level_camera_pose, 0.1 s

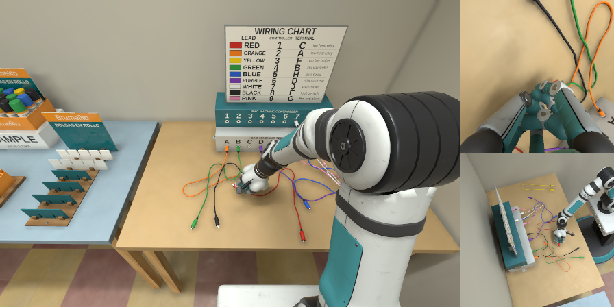R 55 684 486, -34 93 16, 16 -11 98, 15, tips 0 24 106, 8 -4 145, 3 11 145, 5 -9 126, 23 9 80. Base. Head 0 45. Camera 1557, 0 71 71, 100 0 0
R514671371466593516516489598015t500500500i500500500m500500500r500500500l500500500 B500500500 E500500

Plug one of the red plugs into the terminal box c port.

R514670375469593521528488595021t500504493i496505497m501495499r506494488l497498513
